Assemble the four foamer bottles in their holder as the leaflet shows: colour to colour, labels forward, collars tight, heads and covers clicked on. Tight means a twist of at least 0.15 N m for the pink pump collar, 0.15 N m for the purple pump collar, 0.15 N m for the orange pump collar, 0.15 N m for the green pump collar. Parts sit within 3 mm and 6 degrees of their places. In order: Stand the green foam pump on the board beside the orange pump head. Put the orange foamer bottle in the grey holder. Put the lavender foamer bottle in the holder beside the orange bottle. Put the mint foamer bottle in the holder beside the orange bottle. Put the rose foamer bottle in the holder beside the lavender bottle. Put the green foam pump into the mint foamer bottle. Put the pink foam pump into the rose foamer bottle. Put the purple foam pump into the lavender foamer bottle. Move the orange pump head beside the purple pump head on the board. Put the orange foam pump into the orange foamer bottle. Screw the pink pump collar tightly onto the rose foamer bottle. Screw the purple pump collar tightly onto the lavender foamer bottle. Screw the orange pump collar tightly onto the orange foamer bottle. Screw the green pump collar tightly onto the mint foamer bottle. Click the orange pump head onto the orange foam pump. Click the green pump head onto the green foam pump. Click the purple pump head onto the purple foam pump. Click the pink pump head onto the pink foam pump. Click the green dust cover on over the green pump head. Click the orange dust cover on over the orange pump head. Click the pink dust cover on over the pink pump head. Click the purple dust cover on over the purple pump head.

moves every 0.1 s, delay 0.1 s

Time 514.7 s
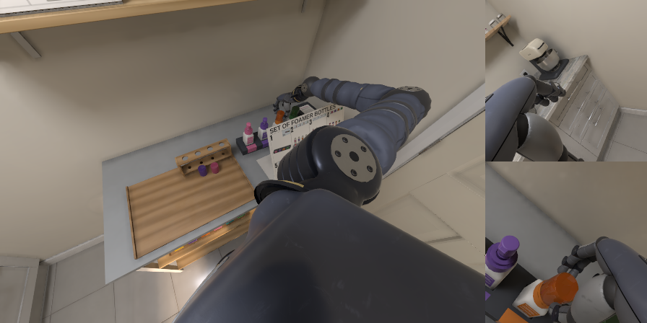C555 R547633418499600501447499585039t515519624i524573626m507573625r490543556l478542551e592558330 L359577203467594510590534474096t515512623i521394624m504394625r487393622l472396602e426528116 E446555

Rt500494500r501497505l501497504
Rt500497500i499503500r500499506l501499505
Rm500501500
Rr500500504l500500503
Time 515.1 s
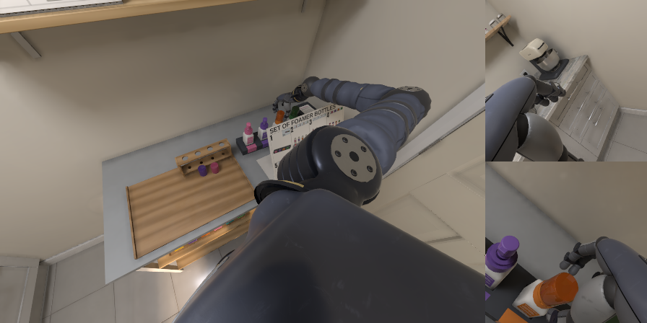C555 R547633418499600501447499585054t515512624i524581626m507582625r490541563l479539557e592558330 L359577203467594510590534474096t515512623i521394624m504394625r487393622l472396602e426528116 E446555

hold
Rr500500502l500500502
Rr500500501
R500490499r500500501
R499472499
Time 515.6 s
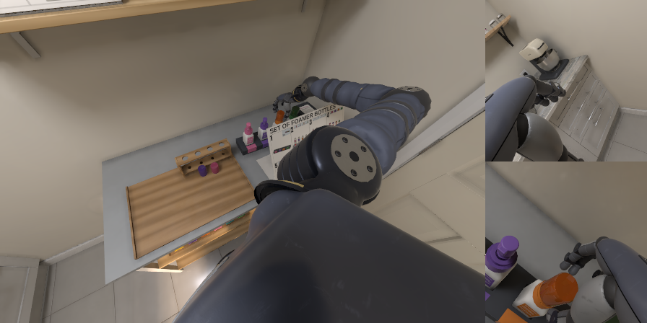C555 R547632418499600501447499585054t515512624i523581626m507582625r490540566l478539559e592558329 L359577203467594510590534474096t515512623i521394624m504394625r487393622l472396602e426528116 E446555

R496461494499502500500
R489459485497508499500e509495488
R482466477496514499500
R476478470496517500500
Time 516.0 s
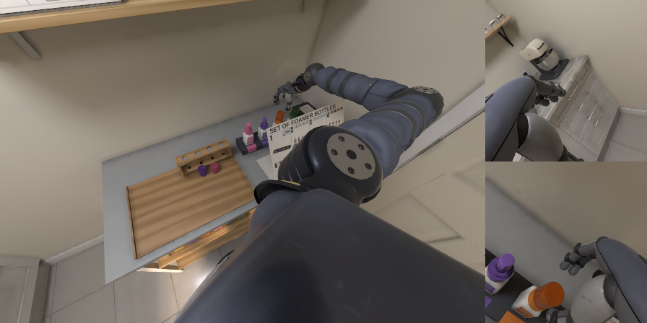C555 R544616414500600498454501589054t515512624i523581626m507582625r490540566l478539559e595556325 L359577203467594510590534474096t515512623i521394624m504394625r487393622l472396602e426528116 E446555

R472490464496518501500
R471496462496518501500e502501496
R471499463495518501500e499504501
R471500463495518502500
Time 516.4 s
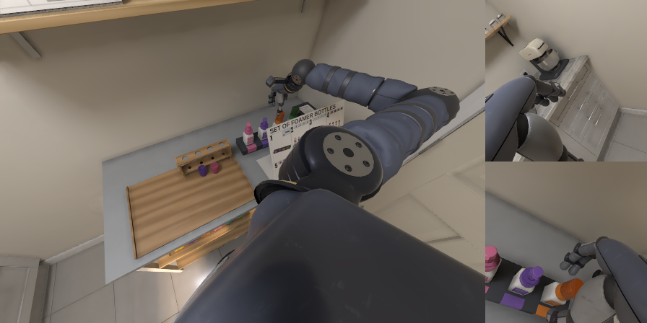C555 R532612398498600493480506598054t515512624i523581626m507582625r490540566l478539559e597556323 L359577203467594510590534474096t515512623i521394624m504394625r487393622l472396602e426528116 E446555

R471501462495518502500
R471501462496518502500
R470500463496518502500
R468500464496518502500e481499525
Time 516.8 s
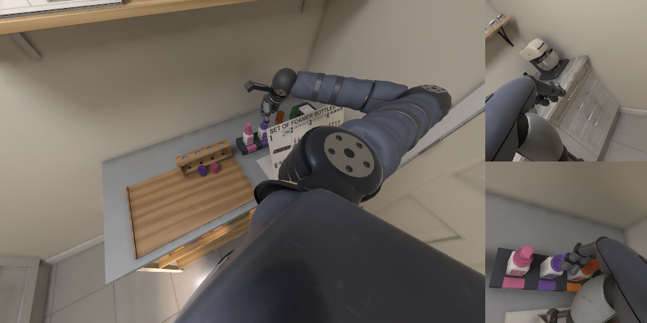C555 R519612381492599489507511599054t515512624i523581626m507582625r490540566l478539559e593554328 L359577203467594510590534474096t515512623i521394624m504394625r487393622l472396602e426528116 E446555

R466501467496518502500
R463500470496518503500
R460500473496518503500
R458500477496518503500
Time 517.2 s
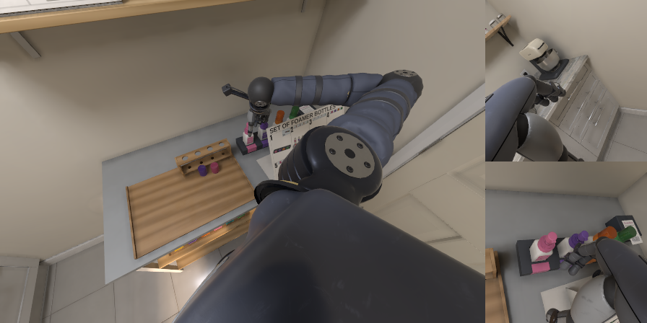C555 R503612367485598488533517593054t515512624i523581626m507582625r490540566l478539559e579551343 L359576203467594510590534474096t515512623i521394624m504394625r487393622l472396602e426528116 E446555

R457500480496518503500
R456500482497518504500
R456501483498518504500e441487525
R456503483498518504500
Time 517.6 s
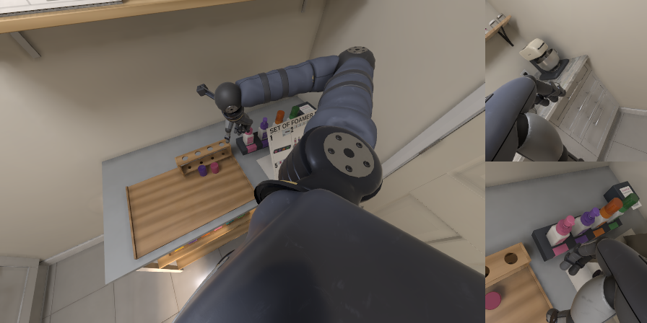C555 R484612358476596489556523580054t515512624i523581626m507582625r490540566l478539559e555545357 L359576203467594510590534474096t515512623i521394624m504394625r487393622l472396602e427529116 E446555

R458509484498518504500
R463520485498518504500
R471525488499515504500e462518505 Le500500499
R485522494500510503500e486537501
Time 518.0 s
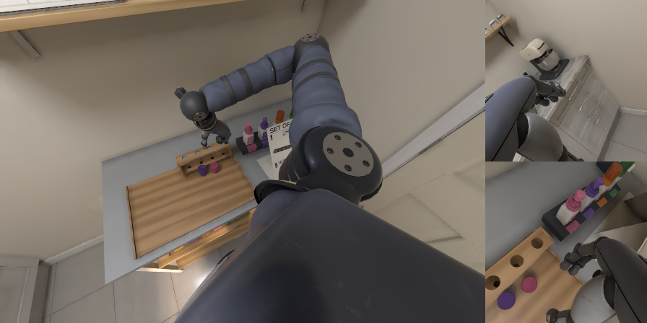C555 R466618352469595494574528562054t515512624i523581626m507582625r490540566l478539559e533547362 L359576203467594510590534474096t515512623i521394624m504394625r487393622l472396602e427528116 E446555

R497519499500506502500e503546497
R501518500500505502500e506544494
R500518500500505502500e506538493
R499520500500504501500e503534492
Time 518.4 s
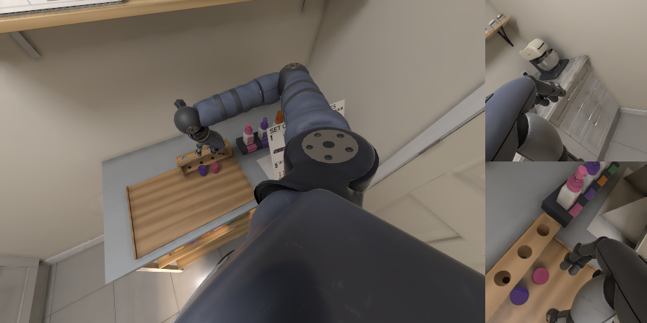C555 R463627351466594497579530554054t515512624i523581626m507582625r490540566l478539559e534566360 L359576203467594510590534474096t515512623i521394624m504394625r487393622l472396602e426529116 E446555

R500532503500503500500e502528492
R501545507e502520494
R503548514
R505543519
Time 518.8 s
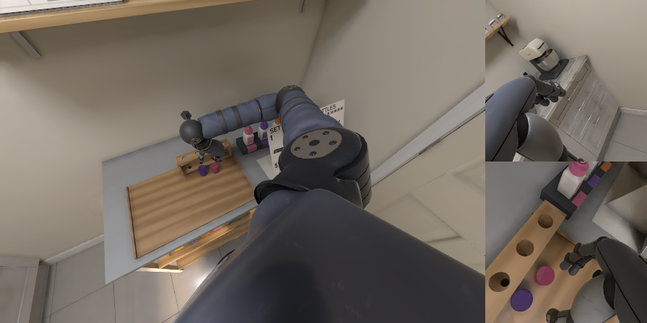C555 R463642353466594498581531551054t515512624i523581626m507582625r490540566l478539559e535576357 L359577203467594510590534474096t515512623i521394624m504394625r487393622l472396602e427529116 E446555

R504526514
R502509505
hold
hold
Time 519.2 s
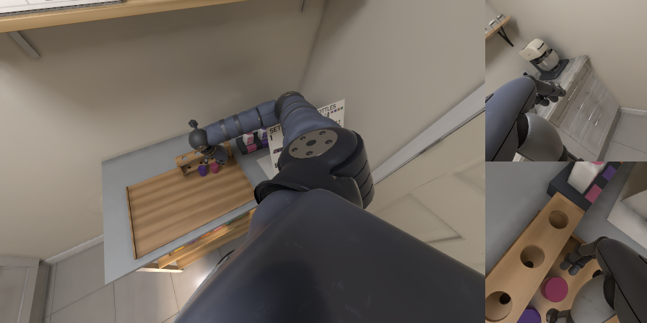C555 R464652358465594498580531551054t515512624i523581626m507582625r490540566l478539559e535577356 L359576203467594510590534474096t515512623i521394624m504394625r487393622l472396602e426529116 E446555

hold
hold
R500509500
R500517500500500501500
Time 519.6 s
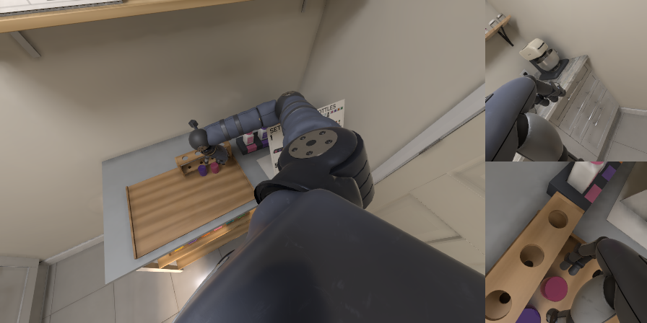C555 R464652358465594498580531551054t515512624i523581626m507582625r490540566l478539559e535578356 L359576203467594510590534474096t515512623i521394624m504394625r487393622l472396602e426529116 E446555

R500519499
R500517500
R501513499
R501509499
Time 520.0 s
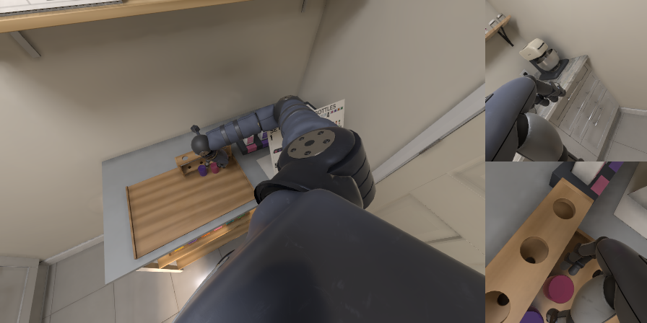C555 R464660358465593498580531551054t515512624i523581626m507582625r490540566l478539559e535581355 L359576203467594510590534474096t515512623i521394624m504394625r487393622l472396602e427529116 E446555

R500504500
hold
hold
Rt500504500i500496500m500496500
Rt500512500i500488500m500488500
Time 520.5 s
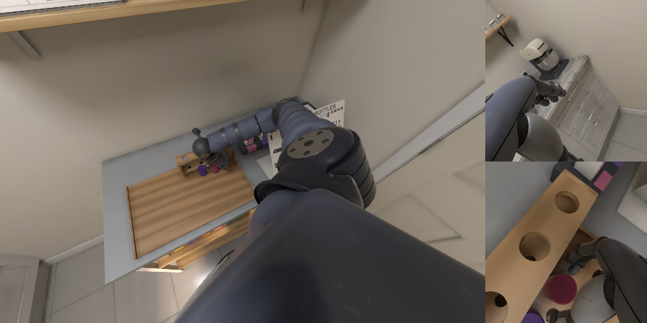C555 R464662358464593498580531551054t515512624i523581626m507582625r490540566l478539559e534582355 L359576203467594510590534474096t515512623i521394624m504394625r487393622l472396602e426529116 E446555

Rt500512500i500488500m500488500
Rt500511500i500494500m500490500
Rt500499500m500499500
Rt501511498i499493498m499495498r500500499l501500499
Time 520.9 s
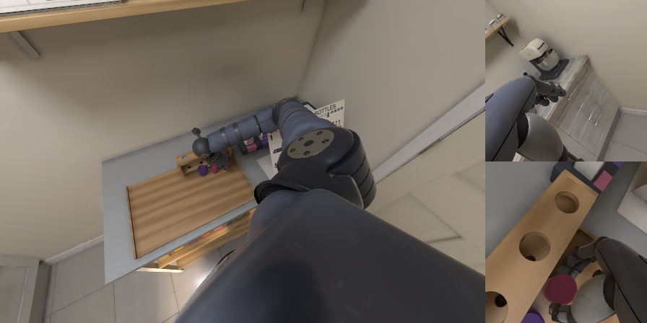C555 R464662358464593498580531551036t515520625i524572626m507571626r490540566l478539559e534582355 L359576203467594510590534474096t515512623i521394624m504394625r487393622l472396602e426529116 E446555

Rt502524493i499486496m499489495r500500497l501500497
Rt503533489i498483495m499485494
Rt503531490r500500497
Rt503528492m500485495r500500497l500500498
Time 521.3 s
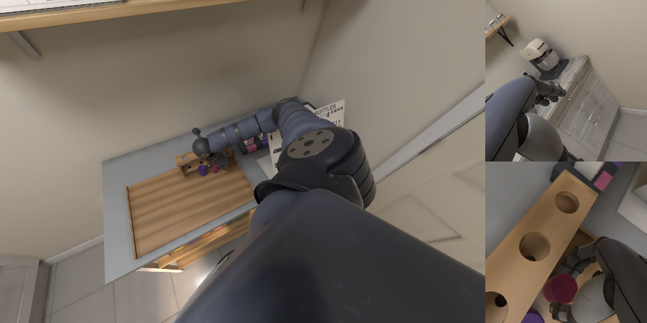C555 R464662358465593498580531551032t515523624i524570625m506571625r490540563l479539557e534582355 L359576203467594510590534474096t515512623i521394624m504394625r487393622l472396602e427529116 E446555

Rt502521494i499487497m500487496l500500498
Rr500500497l500500498
Rt502521494m500488496r500500497l500501498
Rt501520495i498488497m500489496l500501498
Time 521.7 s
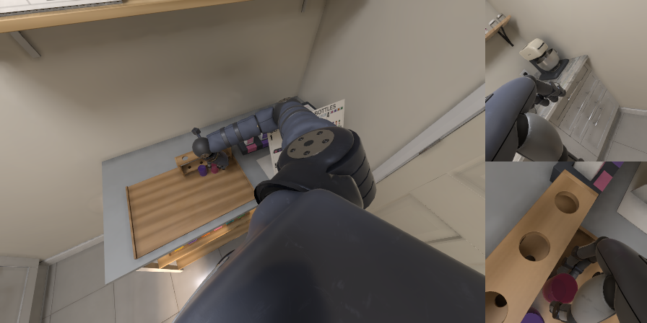C555 R464662358465593498580531551033t515522624i524570625m506571625r490540561l479540555e534582355 L359576203467594510590534474096t515512623i521394624m504394625r487393622l472396602e426529116 E446555

Rr500501497l500501498
Rl500501498
hold
R500498499t502520495r499501499l500501499
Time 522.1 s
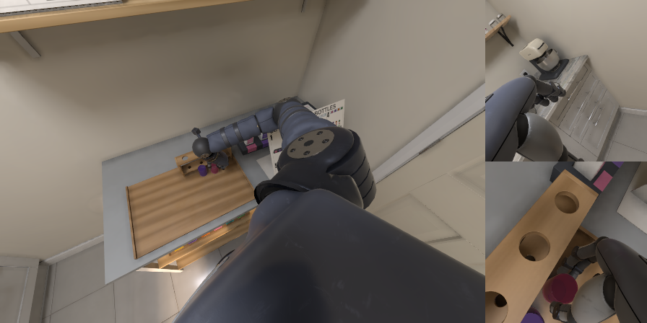C555 R464662358465593498580531551033t514522624i524570625m506571625r490541557l478541552e534582355 L359576203467594510590534474096t515512623i521394624m504394625r487393622l472396602e426529116 E446555

R499488494
R498475488e499490504
R497464484500498500500r500502499
R500458485500496500500t502522494i498487497m500488496
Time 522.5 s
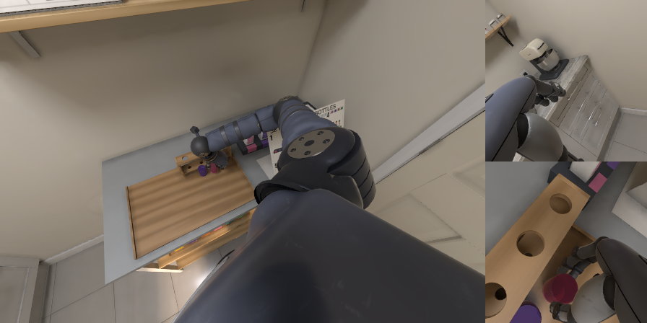C555 R464654354464593498580532551033t514522624i524570625m506571625r490542556l478542551e534578356 L359576203467594510590534474096t515512623i521394624m504394625r487393622l472396602e426529116 E446555

R516461496500492500500t503525493i498486496m500487495
R533468508500489500500t503528492i498484496m500485495
R543475515500487500500t503529491i498483495m500484494
R545478518500486500500t503526493i498485496m500486495
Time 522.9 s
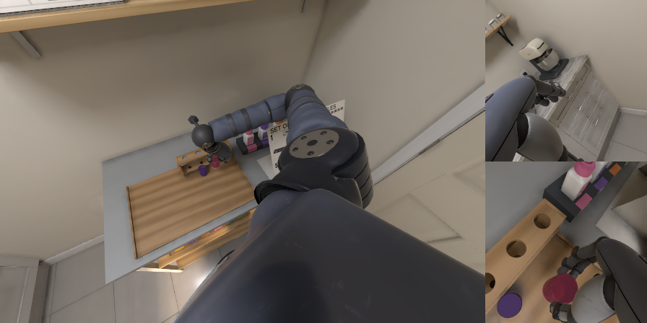C555 R473638354465593494572531561032t515522624i524570625m506570626r490543556l478542551e550567357 L359577203467594510590534474096t515512623i521394624m504394625r487393622l472396602e427529116 E446555

R543480524499487500500t502523494i498487497m500488496
R538480529499487500500t502524493m500487495
R531481536500487500500t502522495i498488497m500489496
R526483542500487500500t502518495i498489497m500490496
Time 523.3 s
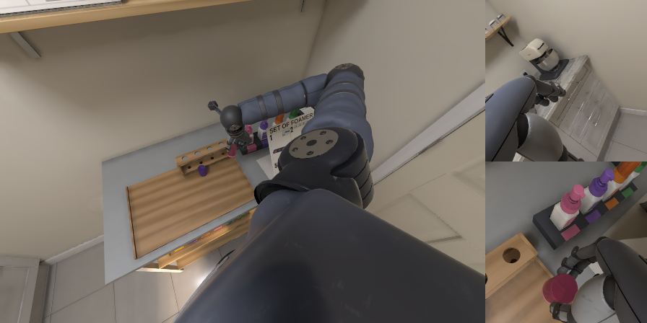C555 R491629365467593486558532575033t514522624i524570626m506570626r490543556l478542551e570551350 L359577203467594510590534474096t515512623i521394624m504394625r487393622l472396602e426529116 E446555

R522484546500486500500t502518496
R519485548501486500500
R517486549501487500500t502519495
R516487547500488500500t502522494i498488497m500489496
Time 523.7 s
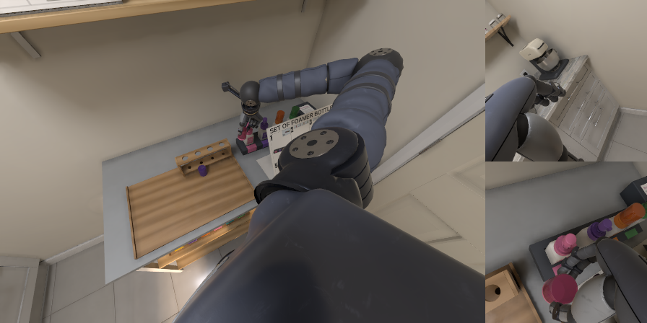C555 R500623385470593480542531585033t515522624i524569626m506570625r490543556l478542551e577545345 L359576203467594510590534474096t515512623i521394624m504394625r487393622l472396602e426529116 E446555

R513493539500489500500m500490496
R511500530501492499500t503525493i498487496m500488495
R506502516501496499500t503528492i498485496m500486495
R501501505t503526493m500487495
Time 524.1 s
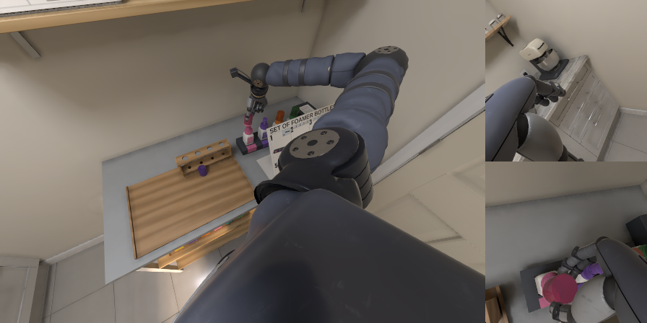C555 R506620400474593476530531590033t515522624i523570625m506570625r490543556l478542551e576545346 L359577203467594510590534474096t515512623i521394624m504394625r487393622l472396602e426529116 E446555

Rt502522494i499488497m500489496
R500500499
Rt502521495
Rm500490496
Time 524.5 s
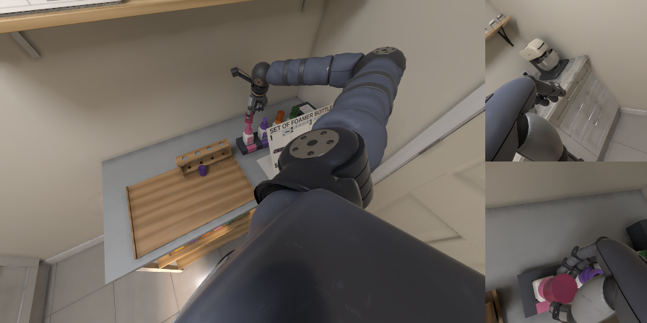C555 R506620401474594476529531590033t515522624i524569626m506570625r490543556l478542551e576545346 L359577203467594510590534474096t515512623i521394624m504394625r487393622l472396602e426529116 E446555

R501500499
R501501497500500501500
R500502496t502520495i498489497
R500504496501500501500
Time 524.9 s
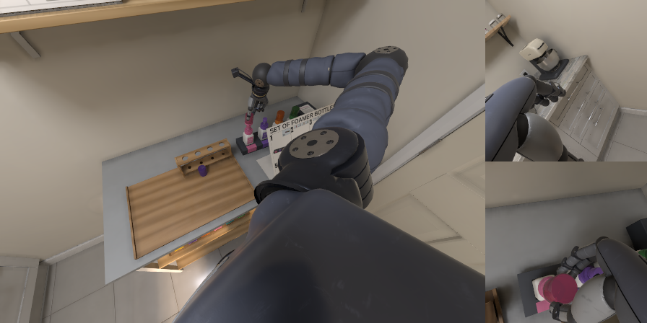C555 R506621400473593476529531590033t515522624i524569626m507570625r490543556l478542551e577545345 L359577203467594510590534474096t515512623i521394624m504394625r487393622l472396602e426529116 E446555

R501505498
R501505499501500500500t502521495i498488497
R500506500502500501500
R500507499t503523494i498487497m499489496
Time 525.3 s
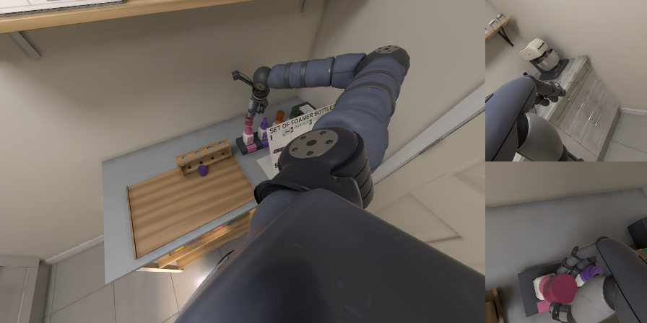C555 R506623399473594478529530591033t515522624i524569625m507570625r490543556l478542551e577544345 L359577203467594510590534474096t515512623i521394624m504394625r487393622l472396602e426529116 E446555

R500508498501500500500t503527492i498486496m499487496
R500510499t503531490i498485495m499486495
R500500501498500500500t503533489i498484495m500485495
hold
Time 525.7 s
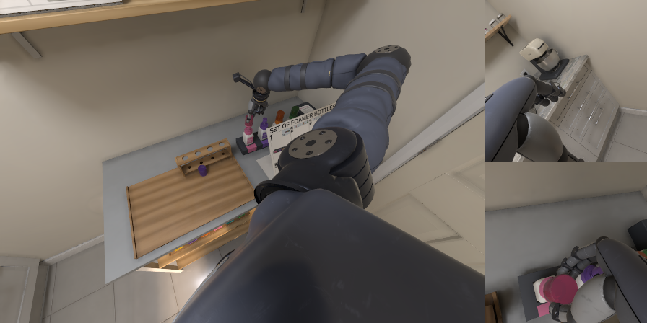C555 R507623400472594480529528592032t515522624i524569625m506570625r490543556l478542551e577544345 L359577203467594510590534474096t515512623i521394624m504394625r487393622l472396602e426529117 E446555

hold
hold
hold
hold
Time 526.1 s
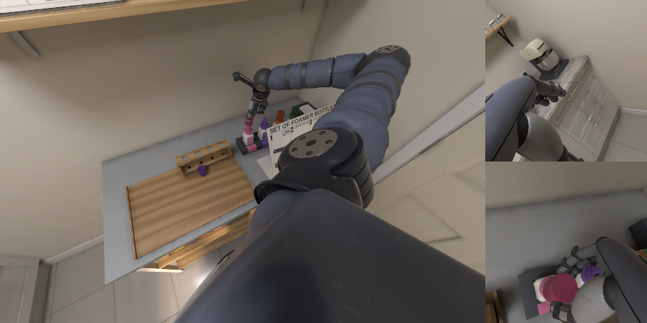C555 R506623399472594479529529591032t515523624i525569625m507571625r490543556l478542551e577544345 L359576203467594510590534474096t515512623i521394624m504394625r487393622l472396602e426529116 E446555

R500493499499500499500t503523494i497487497m499487496l500500499
R500489500t503518496i497489498m499490497
R500492500
Rt502517496i498489497
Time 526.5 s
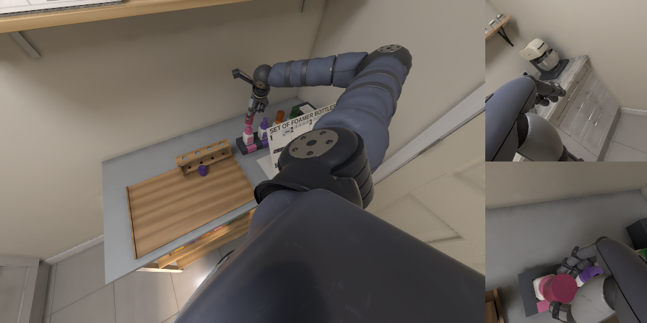C555 R506620399473594478529530591033t516522624i523570626m506570625r490543556l478542550e578544345 L359577203467594510590534474096t515512623i521394624m504394625r487393622l472396602e426529116 E446555

Rt501517496m500492497
Ri499490497l501500501
Rt501519495i499489497m501491496
R500502500t501521495i499488497
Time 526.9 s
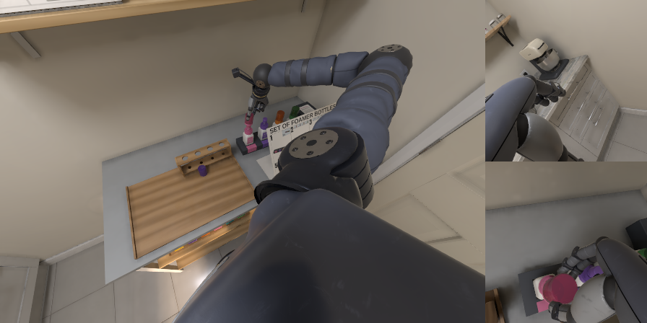C555 R506620399473594478529530591033t516522624i524570625m506570625r490543556l478542551e578544345 L359577203467594510590534474096t515512623i521394624m504394625r487393622l472396602e426529116 E446555

R500505501m500490496
R500506501t501522494i498487497
R500506500m499489496
R500505500501500500500
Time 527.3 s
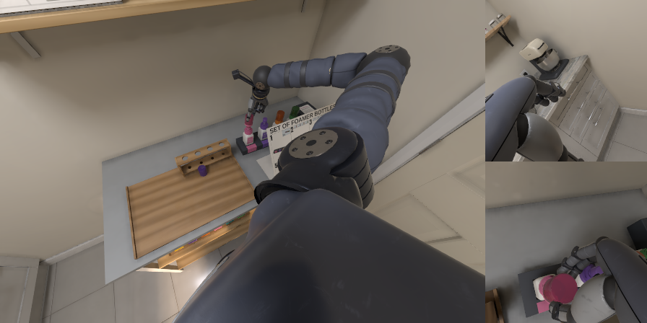C555 R506622399473594478529530591033t515522624i524569626m506570625r490544556l478542551e577544345 L359577203467594510590534474096t515512623i521394624m504394625r487393622l472396602e426529116 E446555

R500505499
R501507498501500500500t501526493i498486496m500488496
R501509499501500501500t502530491i498485495m500487495
R500500501499500500500t502533489i498484495m500485495
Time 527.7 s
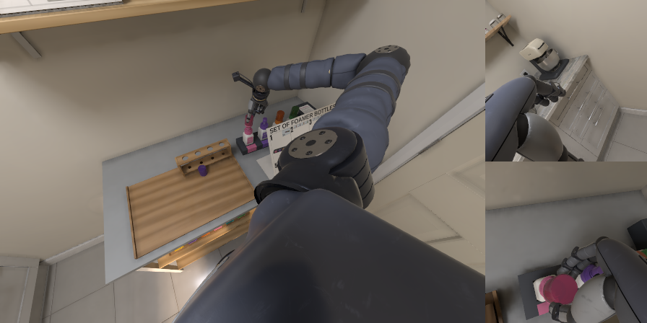C555 R506623400472594481529527592033t515521624i524568625m506569624r490544556l478542551e577544345 L359577203467594510590534474096t515512623i521394624m504394625r487393622l472396602e426529117 E446555

Rm500486495
hold
Rm499485494
hold
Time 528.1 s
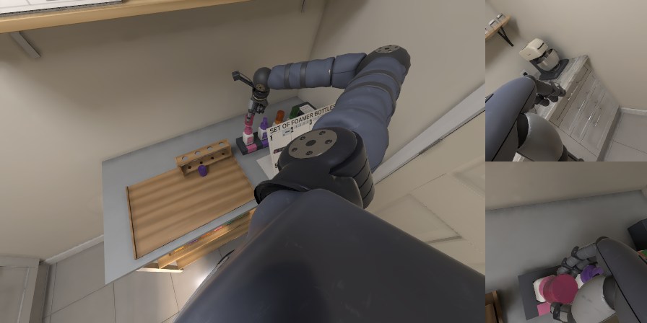C555 R506623400472594479529529591032t514522624i524569625m507570625r490544556l478542551e577544345 L359577203467594510590534474096t515512623i521394624m504394625r487393622l472396602e426529116 E446555

hold
Rt504530491
R500500500t504525493i498487496m500487495
R500496500499500499500t504527492i498486496
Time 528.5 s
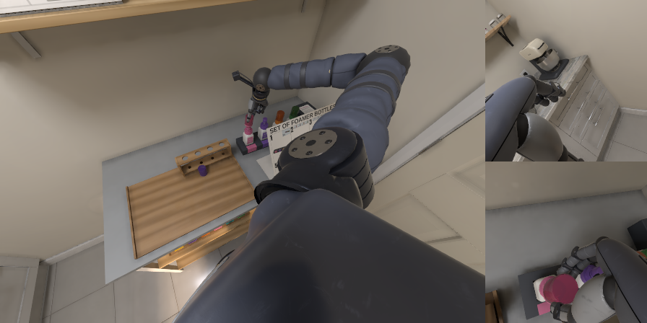C555 R506623399472594479529529591032t514522624i524569625m506570625r490544556l478542551e577544345 L359577203467594510590534474096t515512623i521394624m504394625r487393622l472396602e426529116 E446555

R500493500t503526493
R500494500t502518496i498490498m500491497
Rt502517496
Rt502518496m500492497
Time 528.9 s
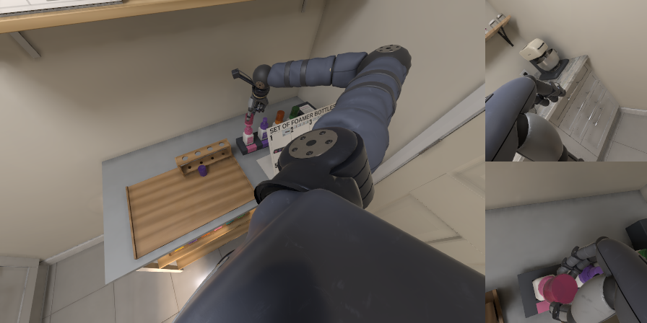C555 R506621399473594478529529591033t515522624i524569626m507570625r490544556l478542551e577544345 L359577203467594510590534474096t515512623i521394624m504394625r487393622l472396602e426529116 E446555

R500500500
R500501500t502520495i498488497m500491497
R500503500t502521495m500490497
R500505500t502522495
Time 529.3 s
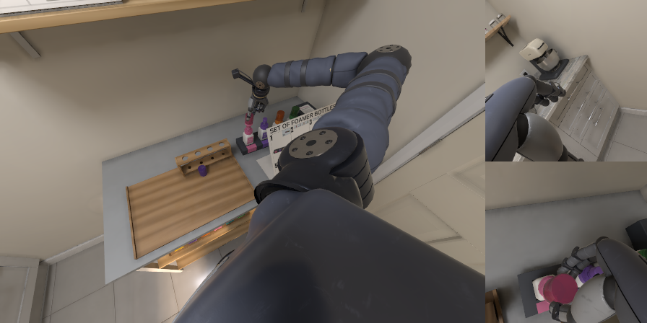C555 R506621399473594478529529591033t515522624i523570626m507570625r490544556l478542551e577544345 L359577203467594510590534474096t515512623i521394624m504394625r487393622l472396602e426529116 E446555

R500505500i499487497
R500505499500500501500
R500506499
R501507499501500500500t502523494
